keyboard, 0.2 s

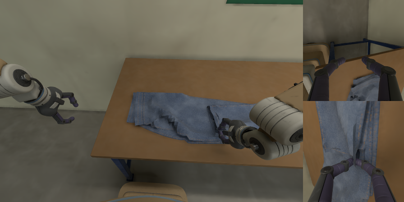R 291 470 248, 6 82 56, -8 57 -82, 0, tips 0 -6 143, 0 7 145. L -313 397 293, 3 94 34, 6 -35 94, 39, tips 0 28 146, 0 -27 147. Base. Head 3 49. Camera 1318, 0 75 66, 100 0 0

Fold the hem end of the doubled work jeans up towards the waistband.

R> a1 f4 s2 L> x1
